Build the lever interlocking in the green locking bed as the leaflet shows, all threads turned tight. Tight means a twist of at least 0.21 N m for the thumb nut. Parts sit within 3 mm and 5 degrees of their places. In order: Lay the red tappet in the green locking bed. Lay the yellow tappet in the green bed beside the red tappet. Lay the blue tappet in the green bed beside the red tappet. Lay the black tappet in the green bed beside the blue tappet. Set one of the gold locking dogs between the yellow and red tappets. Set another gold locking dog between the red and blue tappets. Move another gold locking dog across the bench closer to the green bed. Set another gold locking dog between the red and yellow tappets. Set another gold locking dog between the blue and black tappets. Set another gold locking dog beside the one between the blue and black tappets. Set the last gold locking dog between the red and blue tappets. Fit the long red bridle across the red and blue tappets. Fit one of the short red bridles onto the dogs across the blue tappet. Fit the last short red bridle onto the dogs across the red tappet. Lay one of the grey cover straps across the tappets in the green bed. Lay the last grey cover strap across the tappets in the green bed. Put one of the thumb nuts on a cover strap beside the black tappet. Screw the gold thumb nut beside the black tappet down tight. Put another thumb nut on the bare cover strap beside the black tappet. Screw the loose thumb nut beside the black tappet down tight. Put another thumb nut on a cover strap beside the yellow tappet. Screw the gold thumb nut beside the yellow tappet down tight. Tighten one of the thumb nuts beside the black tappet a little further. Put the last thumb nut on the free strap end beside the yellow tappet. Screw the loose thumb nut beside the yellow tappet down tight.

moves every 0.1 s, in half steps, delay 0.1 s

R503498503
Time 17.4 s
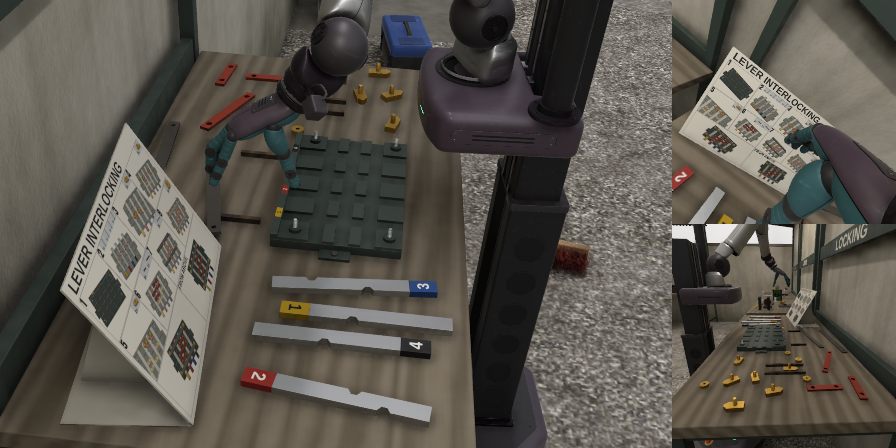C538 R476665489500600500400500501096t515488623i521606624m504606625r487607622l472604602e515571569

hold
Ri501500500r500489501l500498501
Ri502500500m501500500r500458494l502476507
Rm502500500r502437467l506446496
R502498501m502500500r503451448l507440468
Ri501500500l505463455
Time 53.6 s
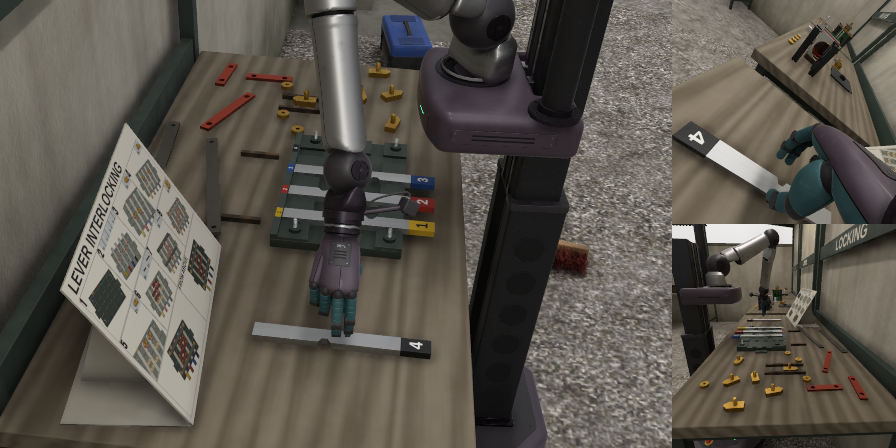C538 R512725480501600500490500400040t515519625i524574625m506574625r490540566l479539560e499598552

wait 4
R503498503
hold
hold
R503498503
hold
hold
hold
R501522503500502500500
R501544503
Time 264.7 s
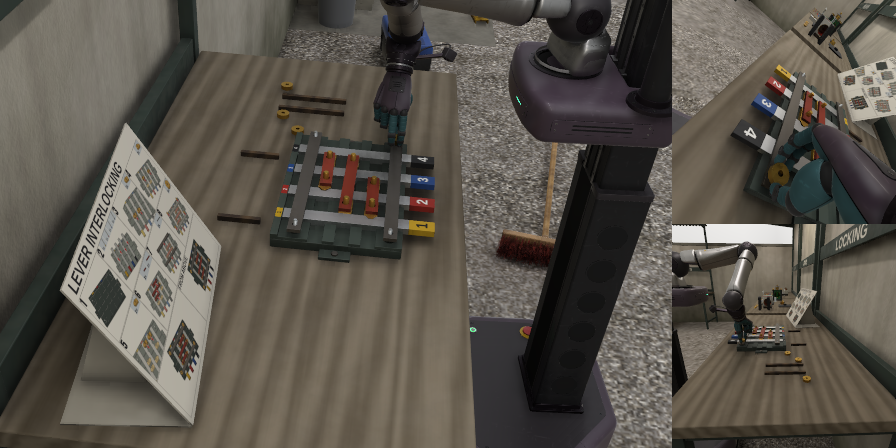C538 R543725625499600500463500407021t515528624i524564625m506563625r490542556l478542551e532618587

R504498502497638501500
R502498501497638501500e514448498
R502498501500638500500
R503498499500638500500
R503498499500638500500e532442440
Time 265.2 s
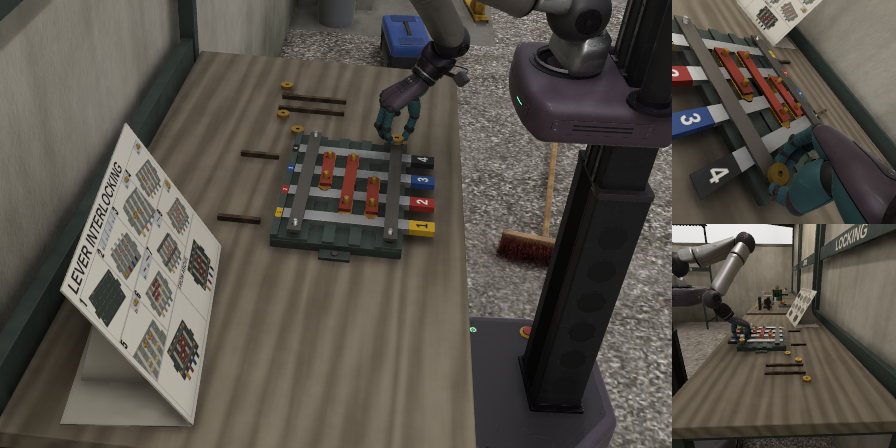C538 R543725625500600500402500481021t516527624i524564625m506562625r490542556l478542551e535608587

R502498501499638502500
R502498501499638502500e548444403
R502498501500638500500t501523493m500491496r500501500
R502496501500638500500
R503498499500634500500
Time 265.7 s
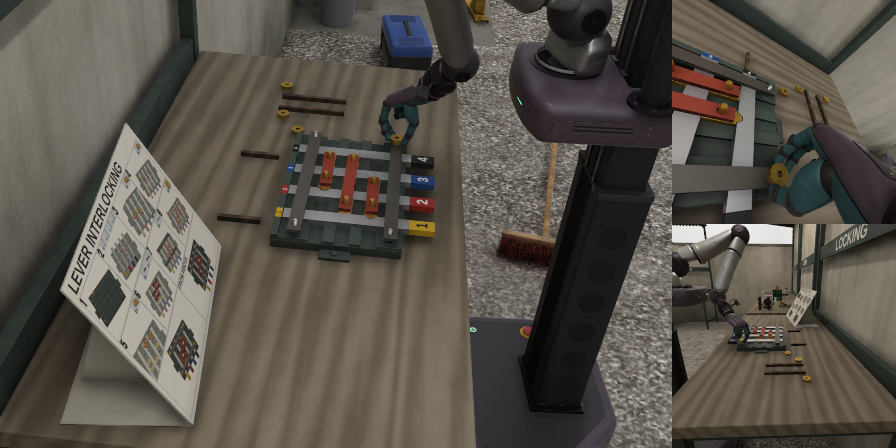C538 R543725625500600501429500571021t515526624i524563625m506561625r490543556l478542551e545597569

R502498496499600502500
R501498494t503524492i498492497m499493497
Rt504525492i498491497
hold
hold
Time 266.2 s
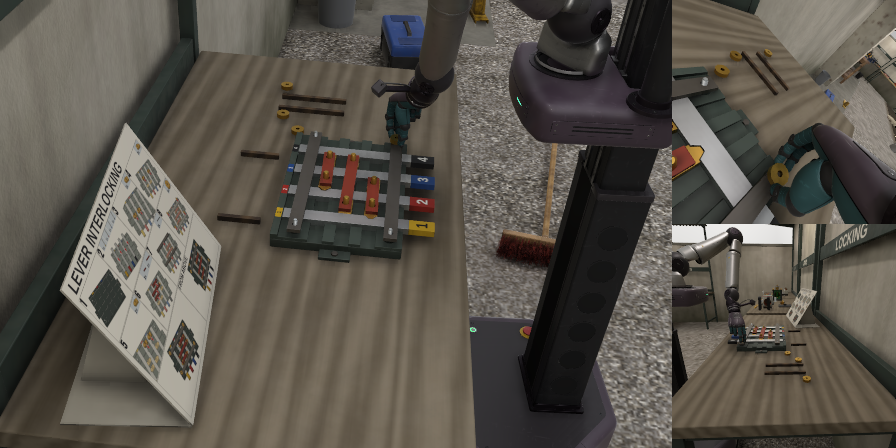C538 R544725625500600500475500597021t514528624i523564625m506563625r490543556l478542551e552598553

R500498500500500500500
hold
R499500502500512500500
R501500503500534500500
R501500503498554499500
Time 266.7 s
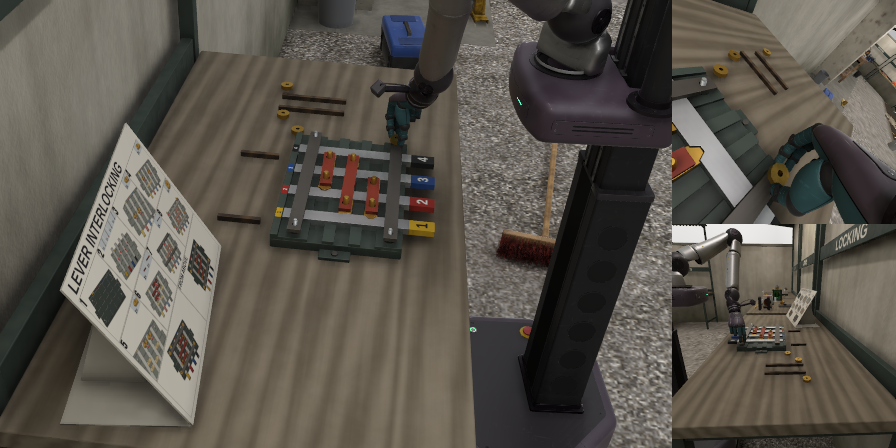C538 R544725625500600501479499598021t513528624i523564625m506563625r490543556l478542551e553601549

R500498500497568501500t505522493i498489497m500490496e551594391
R500498500499564502500
R500498500499542502500t508522493
R500498500500522500500
R502498501
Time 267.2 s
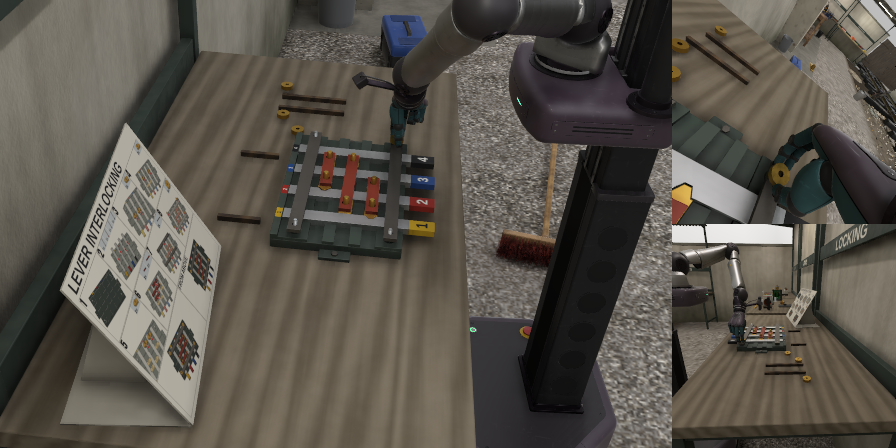C538 R543725625499600501517500599021t511528624i524564625m506565626r490543556l478542551e561615533

Rt508522493m499487495
hold
R504500500500502500500
R504500500500522500500
R504500500498546499500
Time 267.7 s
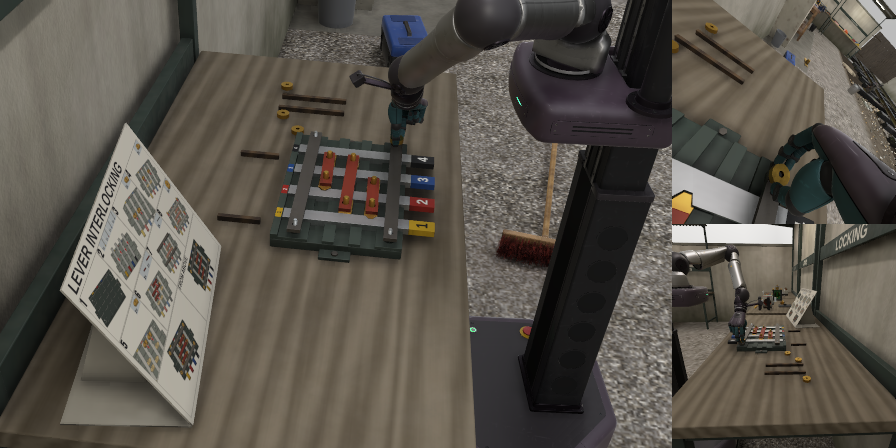C538 R543725625499600501521499598021t514528624i523563625m506565626r490543556l478542551e561617532

R504500500498564499500
R504500500498570499500
R504500500500554500500t507521493m500485494
R504500500500532500500
hold
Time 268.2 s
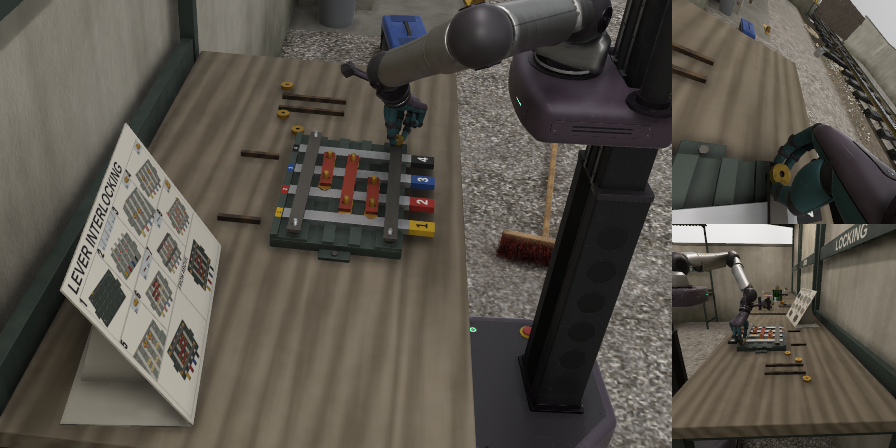C538 R543725625499600501556499583020t512529624i524563625m506566626r490543556l478542551e559625532

hold
Rt510521493
hold
Rt506512497i498494498m500491497
Rt500501500i500499500m500499500
Rt500498500i500502500m500502500
Rt500496500i500504500m500503500
Rt501491500i500509500m500508499r500499502l500499501
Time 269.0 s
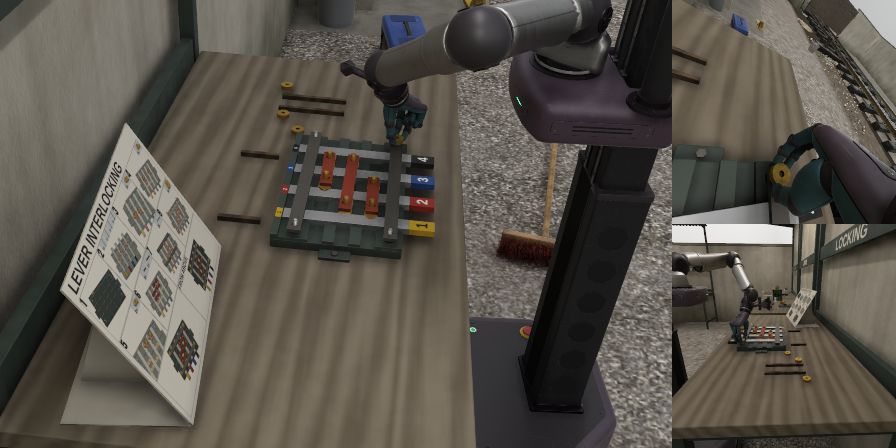C538 R543725625500600501558500582025t511527624i525566626m507568627r490543556l478542551e559625532

Rt502492500i499510499r500497503
R503498503t503495500i499507499r500498506l501498505
Ri499502500m500501499r500499505l501499504
R500488504r500499504
R497466507500496500500r500499503l500500502
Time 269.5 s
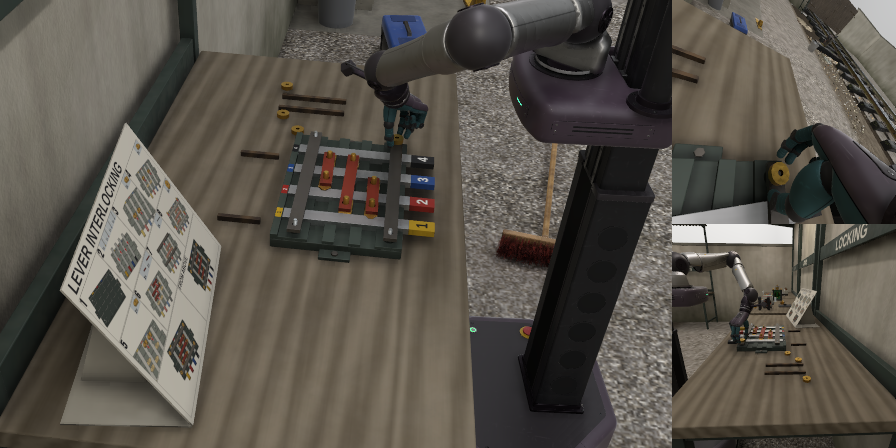C538 R543725625500600501558500581041t514519624i524575625m507575625r490540562l479540556e559625532

R477452518500476500500i500499500r500500502
R440460541500440500500r500500502l500500502
R407476561500408500500r500501502
R385492575500388500500l500500502
R381496578500384500500
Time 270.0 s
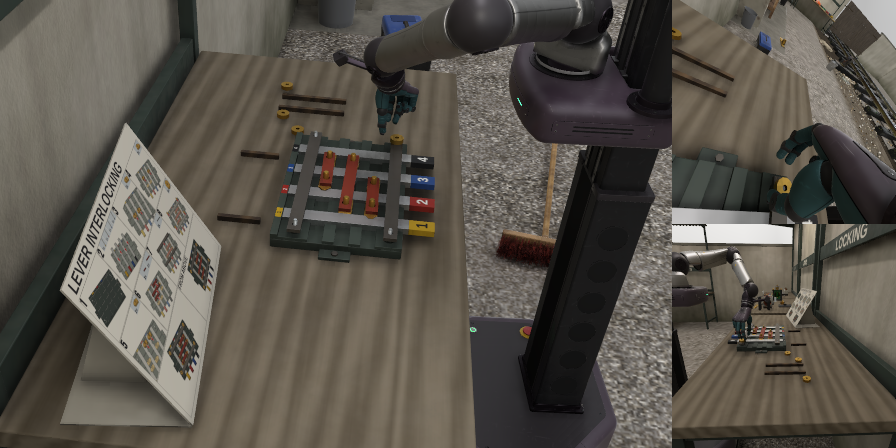C538 R535718630500600500535500594041t515519624i524574625m507575625r490540566l478539558e557618535

R387498576502388501500l501500501
R392496574502392501500
R394494569503396503500e468388762
R393492566500400504500e492416766
R395492562499402506500
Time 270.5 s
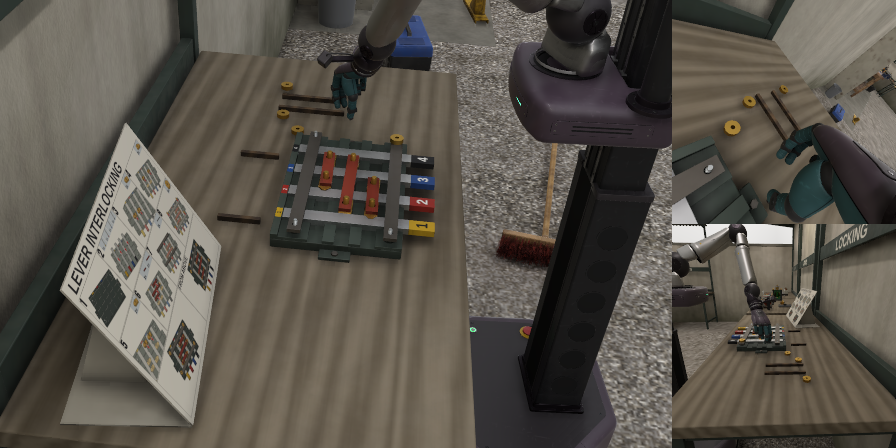C538 R511719646502600500452501588041t515519624i524574625m507575625r490541566l479539559e544591586

R400492560500406504500
R405494560500410504500
R414494555498416504500
R422496551498424504500
R428498549498430504500
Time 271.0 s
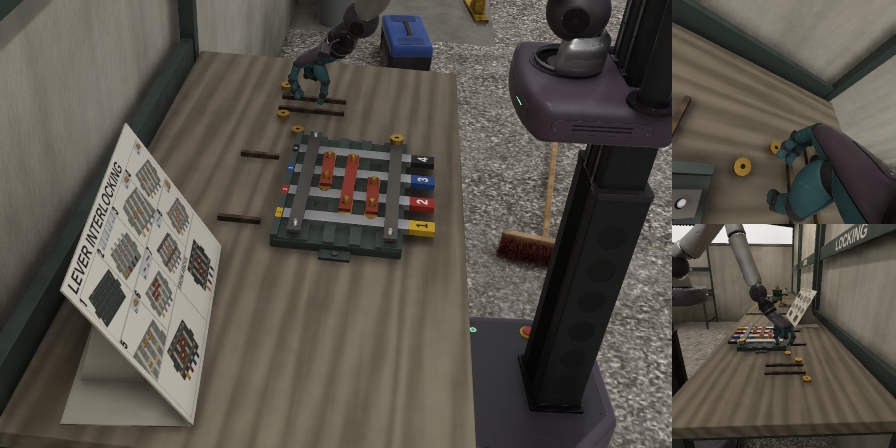C538 R492719656502600500411501546041t515519624i524574625m507575625r490541566l479540559e550588624

R433500547500436504500
R445516543500450504500
R462530536500464504500
R479530521
hold
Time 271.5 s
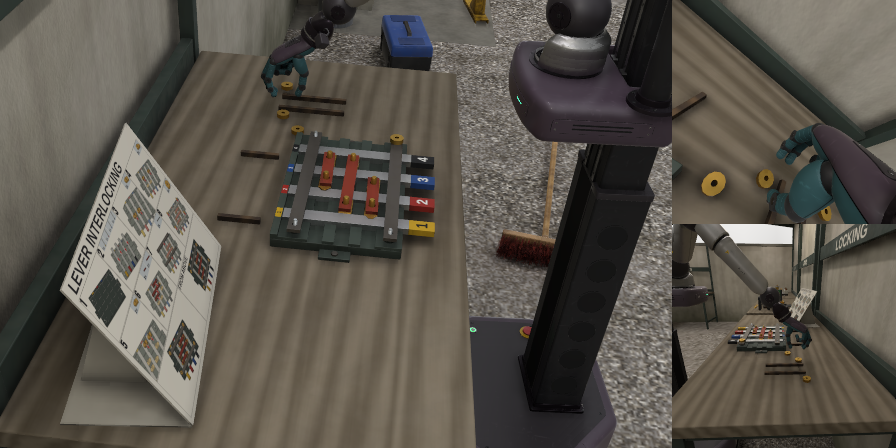C538 R479723665500600500400500503041t515519624i524574625m507575625r490541566l479540559e570610665

hold
hold
hold
R503500499
hold
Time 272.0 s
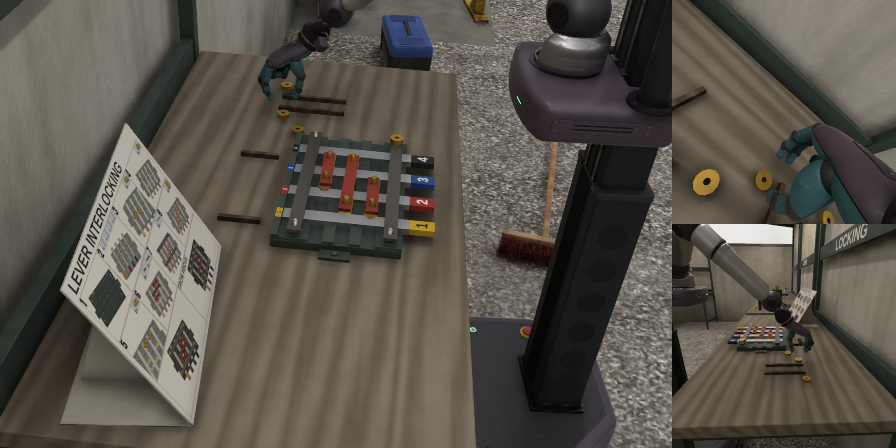C538 R478724666500600500400500502041t515519624i524574625m507575625r490541566l479539559e570612667

R502500495
hold
hold
hold
hold
R503512499
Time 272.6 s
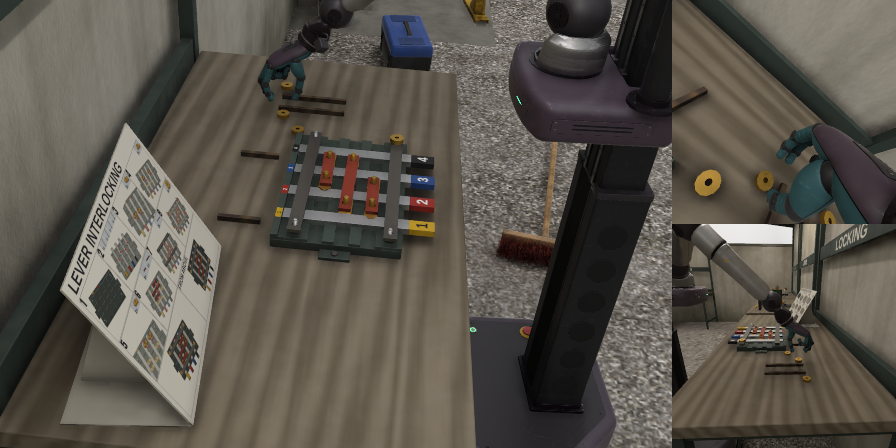C538 R478724666500600500400500502041t515519624i524574625m507575625r490541566l479539559e570612666

R503528497
R503546497
R503552499
R503548499
R503536499
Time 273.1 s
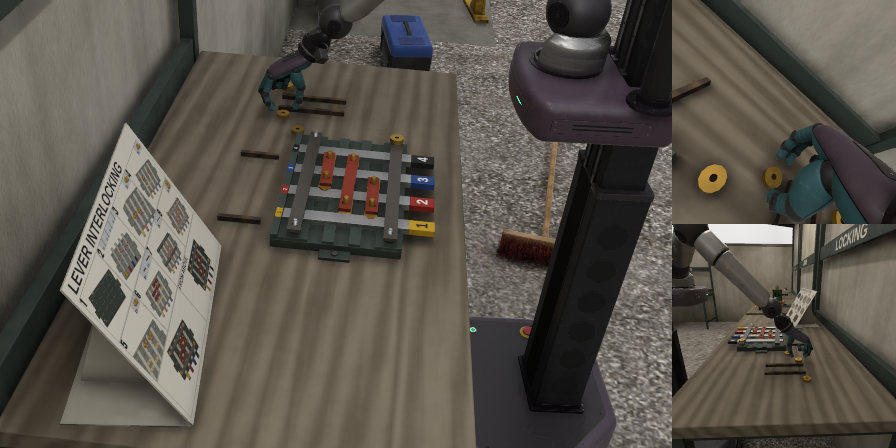C538 R478733666500600500400500502041t515519624i524574625m507575625r490541566l479539559e568618667

R503522497
hold
hold
hold
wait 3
R500496500
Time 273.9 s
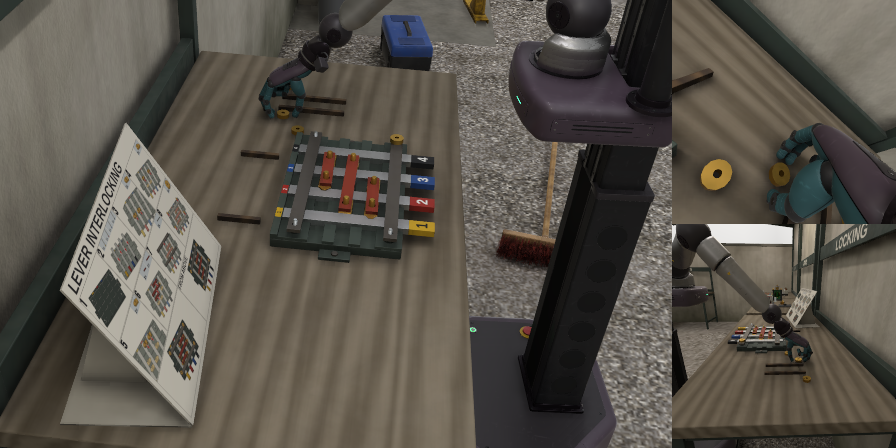C538 R479736666500600500400500502041t515519624i524574625m507575625r490541566l479540559e567620667

hold
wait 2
Rt500504500i500495500m500496500
hold
Rt500504500i500495500m500495500
Rt500503500i500495500m500496500
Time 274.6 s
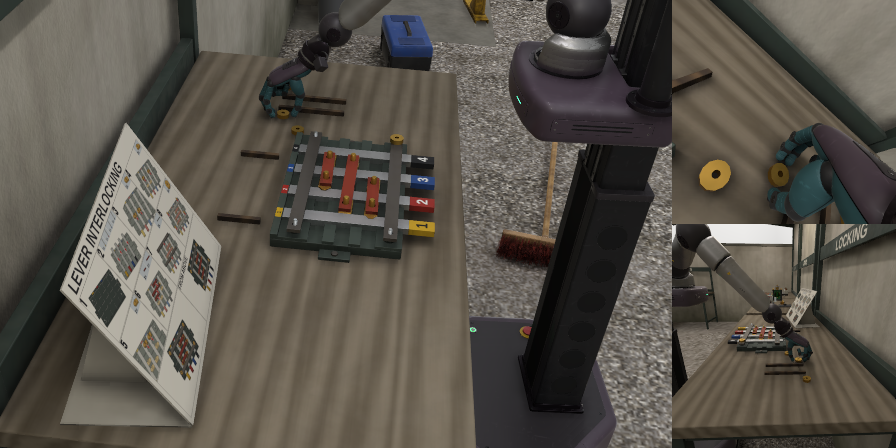C538 R478735666500600500400500502033t515522624i524570625m507571625r490541566l479540559e567620667

Rt500503500i500495500m500496500
Rt500503500i500495500m500496500
Rt500503500i500495500m500496500
Rt500503500i499500500m500496500
Rt500499500m500495500
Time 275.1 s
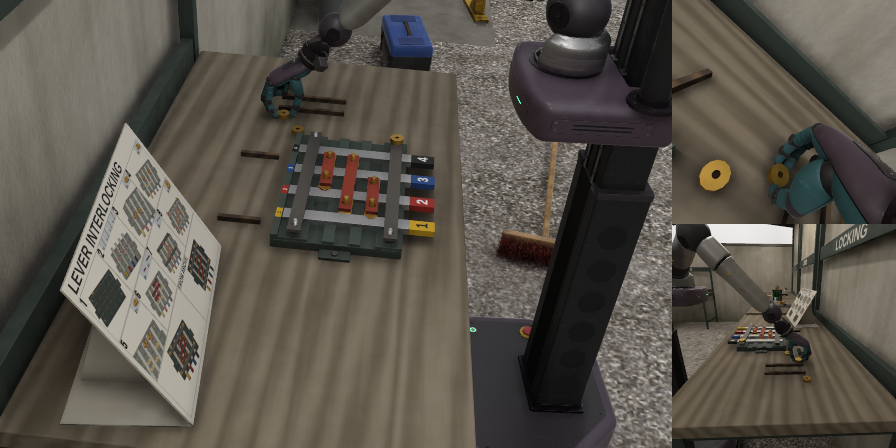C538 R478735666500600500400500502024t515525624i524564626m507565625r490541566l479540559e567620667

Rt501504499i499496499m500499499
Rt501513497i499491498m499495498r500500497l500500498
Rt501518495i499490497m499495497
R503494499t501517496i499492498m499494498r500500497l501500497
R503474497500498500500i499491498m500493498r500500497
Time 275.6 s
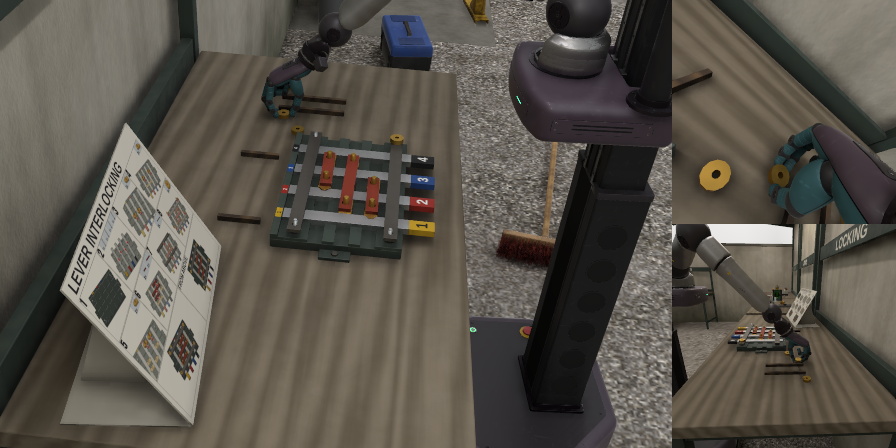C538 R478735666500600500400500502022t515526624i523563625m506564625r490541564l479540558e567620667

R504448495500494500500t502516496r500500497l501500498
R508422486500474500500t502516496i499490497m500492497r500500497l500500498
R513408475501450498500t502517495r500500497l500500498
R520418465501422498500t502519494i498489496m500491496l500500498
R525436459500402500500t502522493m500490495r500501497l500501498
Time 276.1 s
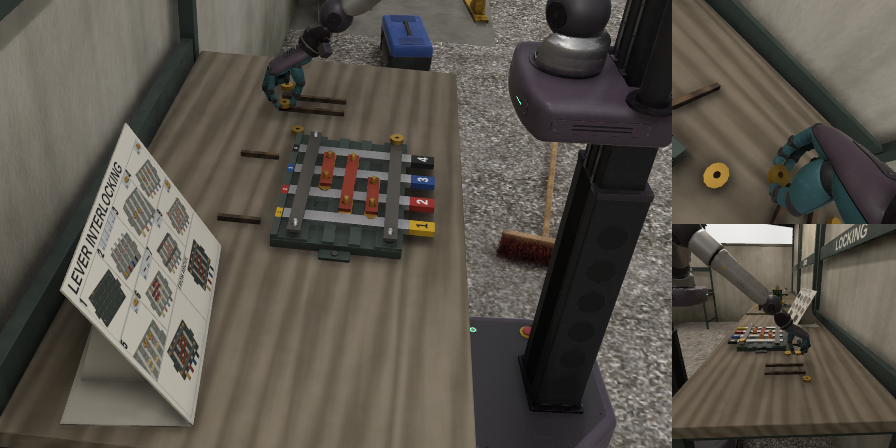C538 R480724663501600500401501485021t515527624i524562626m506564625r490540560l479540554e579620674

R527462455497390501500i498489496l500501498
R528480453497386501500i498489496m499490496r500501498
R529490450497384501500r500501499l500501499
R530496448497382501500
R529498445497382501500
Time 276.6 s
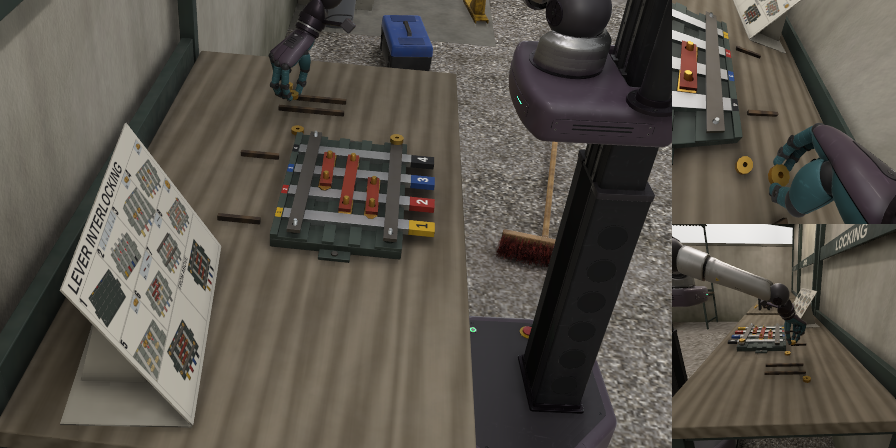C538 R485717654500600501440501420020t515527624i524562625m506564625r490542557l478541551e581638677

R529498445498382499500r499501499e423532457
R529498445498384499500
R531498446499384497500
R530500448501384498500
R530500448501384498500
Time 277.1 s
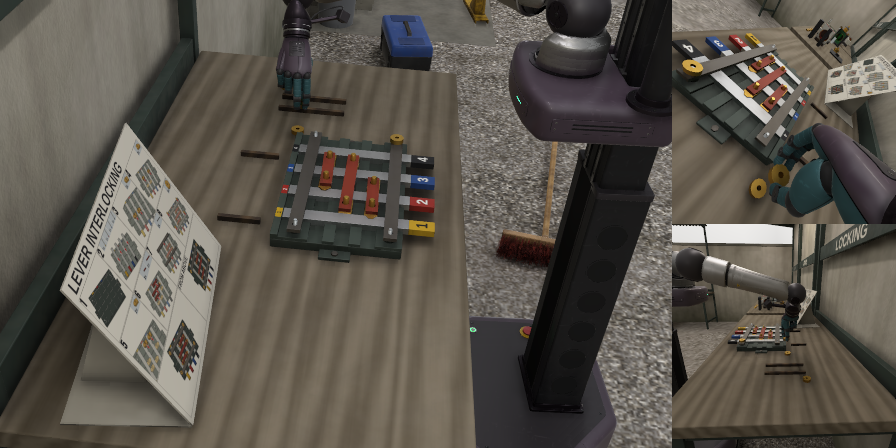C538 R490717644499600500518500402020t515527624i524562625m506564625r490542556l478542551e565642667

R528498447501384498500e429494439
R528498447501384498500e438496443
R528498447501384498500
R529502450501388498500
R524512461501408498500
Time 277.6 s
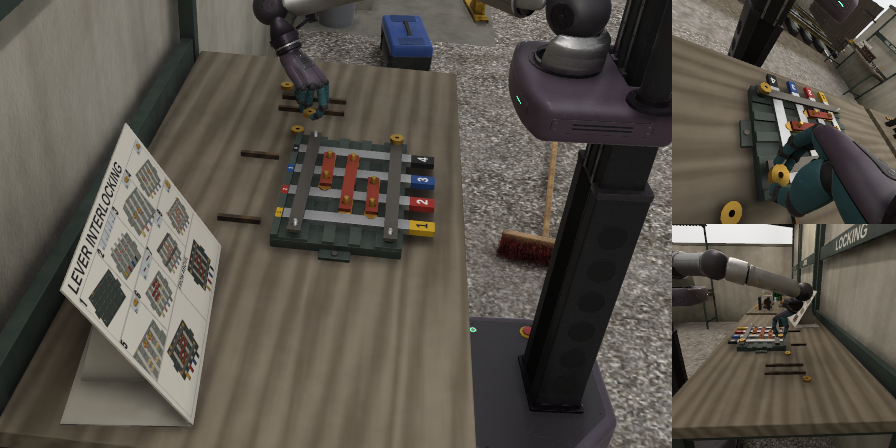C538 R496717633499600500585501447020t515527624i524562625m506564625r490542556l478542551e553640657

R518522471499434497500
R512522483499464497500
hold
R503504497
hold
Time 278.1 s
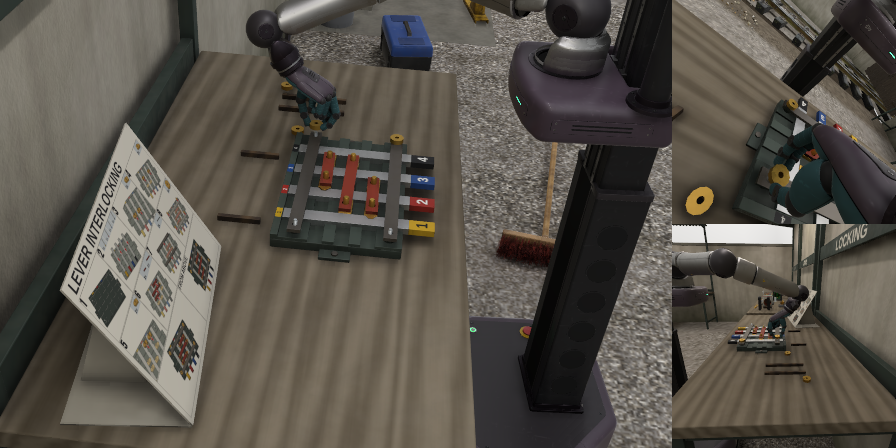C538 R499721629500600500598500482020t515527624i524562625m506564625r490542556l478542551e550639653

hold
R501504503496500498500
R501508503495500498500
R501512503495500498500
R501512503
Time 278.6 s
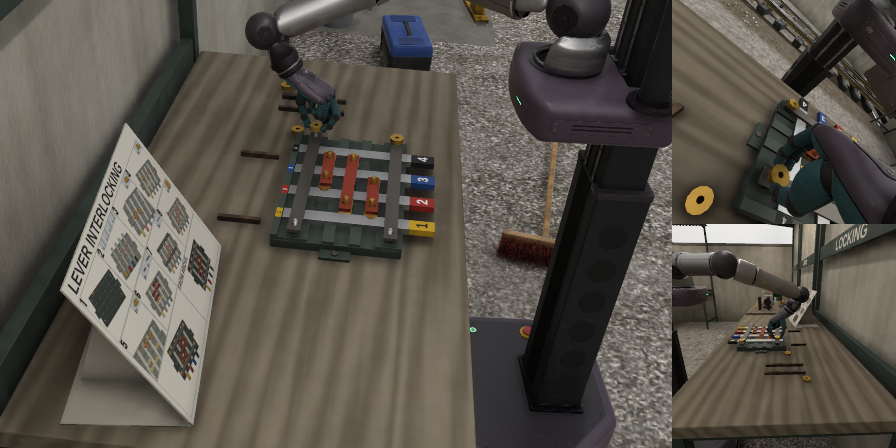C538 R499722629502600497598498482020t515527624i524562625m506564625r490542556l478542551e549641653

R502510501
R502510501500506500500
R501506498500542500500e515520516
R501504498501584498500
R503502499501616498500i497488496m500490496
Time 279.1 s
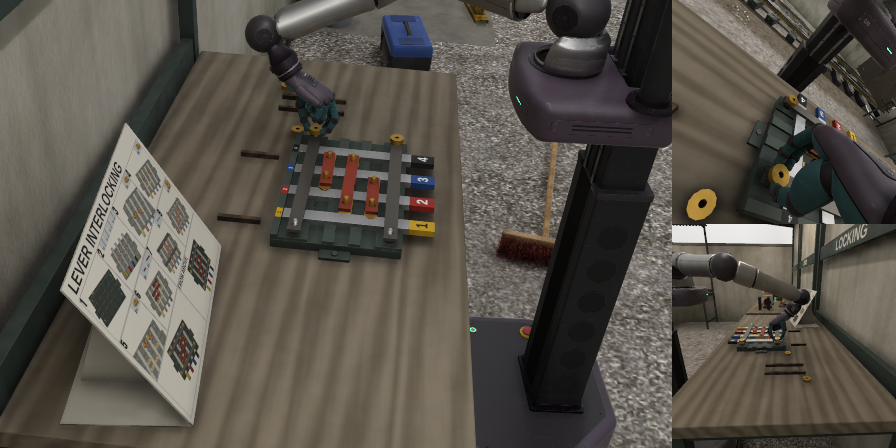C538 R498724629501600497593498464020t514527624i524562625m506564625r490542556l478542551e551643655

R503500499502630496500e575520571
R503500499502636496500
R501500498502638496500
R500500500502638496500e616500579
R500500500502638496500
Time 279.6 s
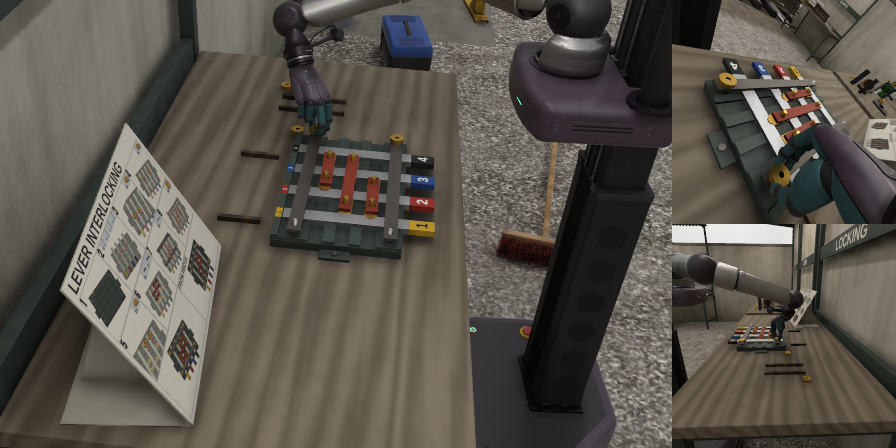C538 R499724629501600498535498406020t514528624i523562625m506564625r490542556l478542551e565645667

R500500500501638498500
R502500501501636498500
R502500501500632500500
R502502501502626501500e532380506
R502502501502614501500
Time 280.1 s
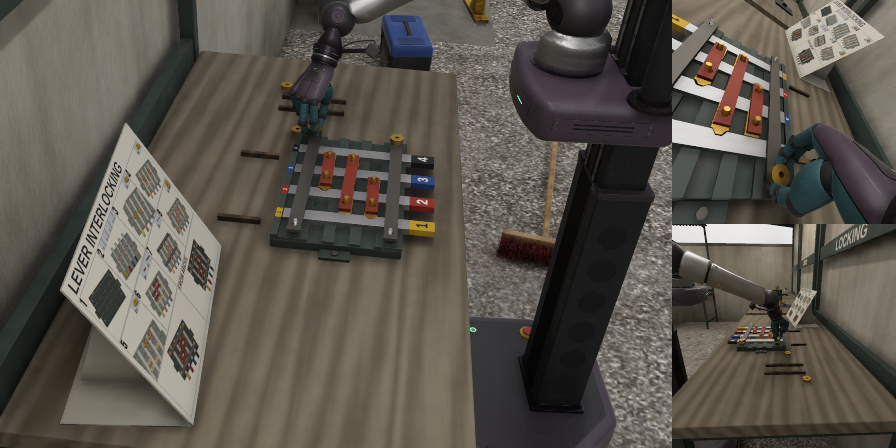C538 R498724629502600499437500422021t515528624i523562625m506564625r490542556l478542551e586632678

R504502500500600500500
R505502498500590500500
R504502500500586500500e350314316
R504500502500586500500
R502498505502588501500t507521494
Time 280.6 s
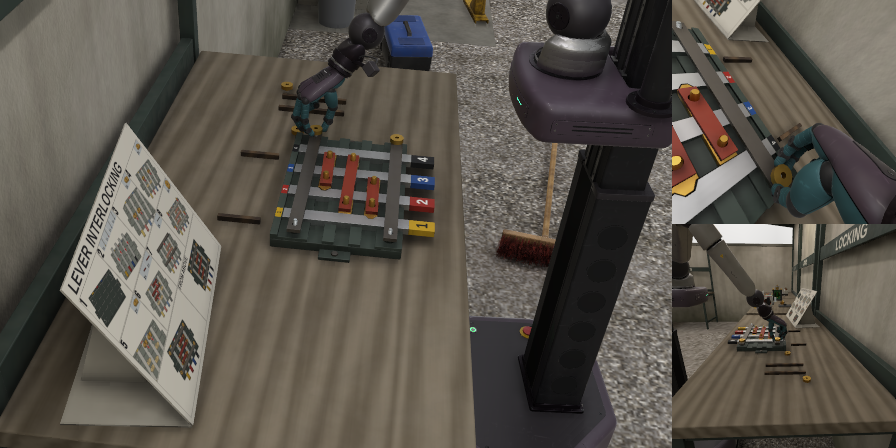C538 R498724628502600497403501477020t511528624i523561625m506565625r490542556l478542551e565596654

R502498505504594500500
R502498505505600498500
R505498504505606498500
R505498504505602498500
R505498502504594500500
